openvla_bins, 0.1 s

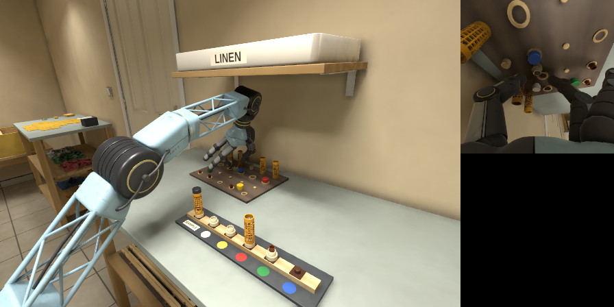R 25 31 987, -12 79 61, -92 14 -36, 42, tips 0 -34 176, 30 125 157, 0 32 178, -30 125 157. Camera 416, -5 -94 -33

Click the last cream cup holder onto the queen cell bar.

128 132 129 128 128 128 55 128 130 128 128 128 128 128 127 128 128 128 128
